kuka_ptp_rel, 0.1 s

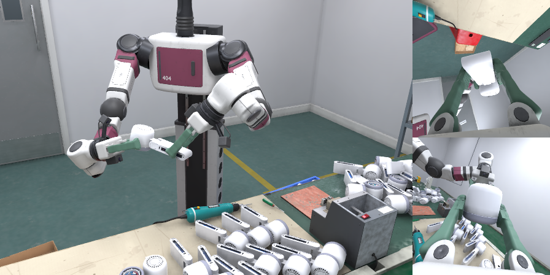R joints 53 -2 21 -63 85 -123, 543 69 305, -2 95 32, 98 -4 18, 58. L joints 53 35 63 -109 105 99, 549 177 304, 12 -62 -77, 98 -4 18, 45. Torso joints 761. Camera 1345 525 710, -87 -30 -40, -32 95 1

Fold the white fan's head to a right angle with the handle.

R: PTP_REL {A1 -1.15, A2 0.41, A3 4.08, A4 -2.40, A5 -1.65, A6 3.09}
R: GRIP(48.5)
L: GRIP(35.5)
